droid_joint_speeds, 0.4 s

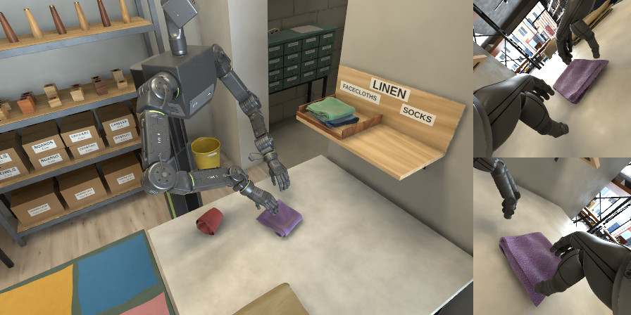R joints 31 49 -77 105 -8 -51 87, 471 -175 66, 19 7 -98, 98 2 19, 62, tips 12 2 105, 18 77 106, 3 77 105, -11 77 102, -23 78 91. L joints 25 23 -65 91 5 -32 33, 471 -36 68, 23 -20 -95, -71 63 -31, 57, tips 12 -5 104, 18 -75 105, 3 -74 105, -11 -75 102, -23 -75 92. Torso joints 830. Base. Camera 756 -932 907, -38 72 -58, 90 42 -8

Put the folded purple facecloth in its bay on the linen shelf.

[-0.01, 0.02, -0.01, 0.02, -0.06, 0.01, 0.05, 0.23, 0.000, 0.000, 0.000, 0.000, 0.000, 0.000, 0.000, 0.000, 0.000, 0.000, 0.000, 0.000, 0.000, 0.000, 0.000, 0.01, -0.02, -0.01, -0.02, 0.01, 0.00, -0.01, 0.30, 0.000, 0.000, 0.000, 0.000, 0.000, 0.000, 0.000, 0.000, 0.000, 0.000, 0.000, 0.000, 0.000, 0.000, 0.000, 0.000, 0.000, 0.000, 0.000]
